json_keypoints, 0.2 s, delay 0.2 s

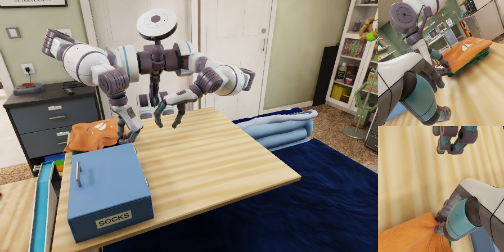R 786 -302 921, -33 -41 -85, 55 65 -52, 0, tips 20 46 154, 29 63 155, 6 60 154. L 802 -115 964, 1 -34 -94, -4 94 -34, 45, tips 22 -25 153, 30 -90 154, 6 -91 154. Base. Camera 1668 -309 1407, -84 28 -46, 33 94 -2
{"right": {"points": [824.8, -253.5, 1023.2, 780.2, -309.0, 926.2, 791.1, -296.0, 915.7], "thumb": [20.2, 45.6, 153.7], "index": [29.1, 62.5, 154.8], "middle": [5.6, 59.5, 153.7]}, "left": {"points": [800.7, -74.1, 1076.6, 800.3, -84.9, 952.8, 803.0, -146.0, 975.2], "thumb": [21.6, -24.9, 153.1], "index": [30.2, -90.4, 154.1], "middle": [5.8, -90.7, 154.1]}, "base": [0.0, 0.0, 0.000]}

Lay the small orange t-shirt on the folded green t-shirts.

{"right": {"points": [818.5, -262.3, 1050.2, 774.7, -313.3, 950.4, 786.1, -300.1, 940.6], "thumb": [24.4, 76.7, 141.0], "index": [28.1, 41.3, 145.1], "middle": [6.6, 51.7, 149.4]}, "left": {"points": [800.8, -74.2, 1076.6, 800.3, -84.7, 952.6, 803.0, -146.3, 975.2], "thumb": [21.5, -24.6, 153.0], "middle": [5.8, -91.2, 154.3]}, "base": [0.0, 0.1, 0.000]}
